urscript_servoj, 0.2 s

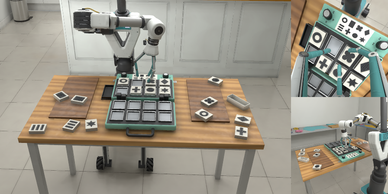R joints 123 -3 -90 111 114 -92 23, 390 158 94, 1 -20 -98, 1 98 -20, 70, tips 0 -41 199, 36 20 199, -36 20 199. Torso joints 201. Base. Camera 2007 233 976, -85 -4 -53, -5 100 0
servoj([2.1545, -0.0586, -1.5717, 1.9423, 1.9921, -1.5994, 0.4039])
rq_move(153)
set_thumb([0.000, -0.041, 0.199])
set_index([0.036, 0.020, 0.199])
set_middle([-0.036, 0.020, 0.199])
set_torso([0.201])
set_base([0.000, 0.000, 0.0000])

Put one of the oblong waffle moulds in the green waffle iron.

servoj([2.1715, 0.1074, -1.5799, 2.0542, 1.9919, -1.5849, 0.3846])
rq_move(150)
set_thumb([0.000, -0.043, 0.200])
set_index([0.036, 0.021, 0.199])
set_middle([-0.037, 0.021, 0.199])
set_base([0.000, 0.000, 0.0002])
